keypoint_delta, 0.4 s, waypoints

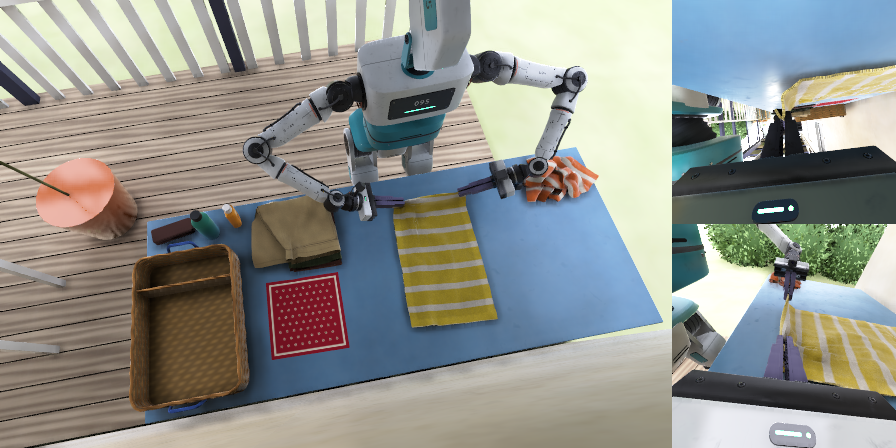R 198 1231 577, 92 37 15, 17 -1 -99, 4. L 425 1231 615, -91 37 -16, 17 0 -98, 4. Base. Camera 1296, -3 93 37, 100 3 0

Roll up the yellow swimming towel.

R500500500505489493494511508 L500499500504512510498492493 B500500500
